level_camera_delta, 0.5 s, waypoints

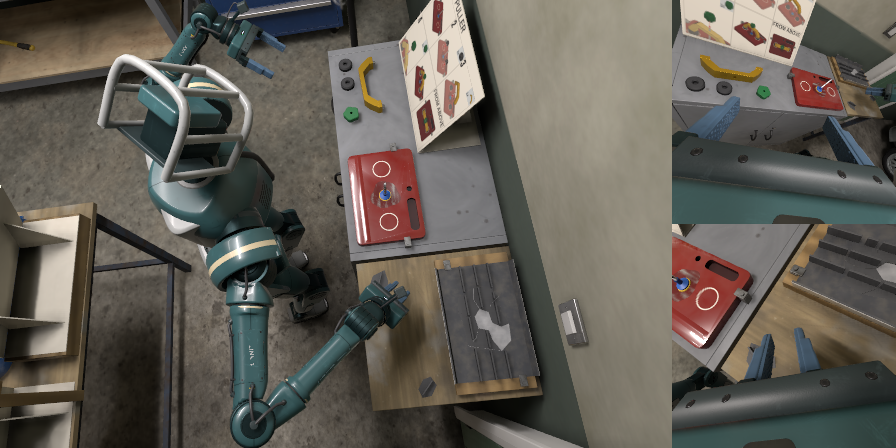R 39 1174 208, 45 75 48, 73 0 -68, 28. L -282 1019 832, 80 52 -29, -17 -28 -95, 110. Base. Camera 1269, -10 94 32, 99 11 0

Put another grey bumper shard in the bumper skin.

R448521523500444500500 L500501500 B500500500
